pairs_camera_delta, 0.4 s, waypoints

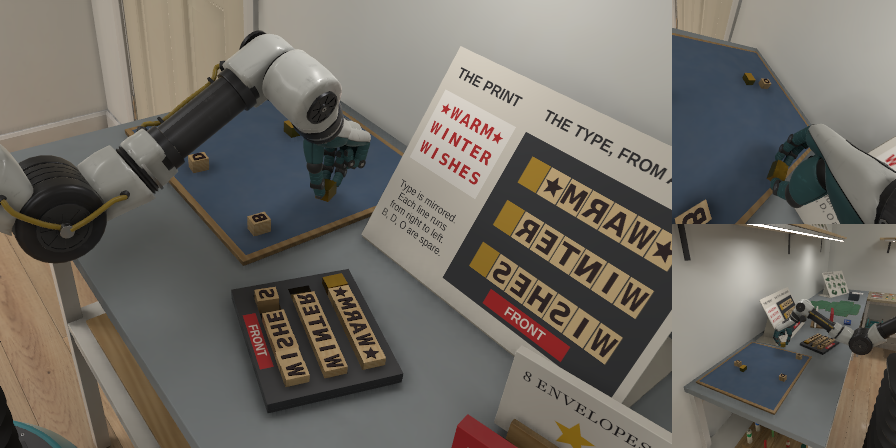R -14 -61 1020, -5 79 61, 45 -53 72, 22, tips 15 27 124, 24 65 126, 7 65 125, -9 40 59, -21 40 53. Base. Camera 635, 6 -80 -60

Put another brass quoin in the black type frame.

position x=-36 y=+59 z=-78 rotation rx=+0.5 ry=+22.0 rz=+13.0 grip=-15 thumb thumb_x=+2 thumb_y=+15 thumb_z=-4 index index_x=-1 index_y=-7 index_z=-2 middle middle_x=+0 middle_y=-7 middle_z=-3 ring ring_x=-1 ring_y=+1 ring_z=-2 little little_x=+0 little_y=+1 little_z=-2 | base forward=+0 left=+0 turn_left=+0.0
